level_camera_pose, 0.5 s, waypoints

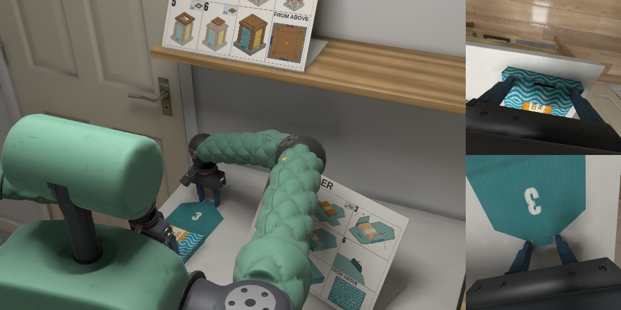R -139 1252 1521, 2 100 3, -86 0 51, 46. L -275 1224 1289, 11 98 18, -86 0 51, 110. Base. Camera 2065, -3 58 82, 100 5 0
R465813630502600503414500551046 L431806572511598518414500551110 B500500500

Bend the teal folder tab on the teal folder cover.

R464804628501600502414500551046 L431808573511598518414500551110
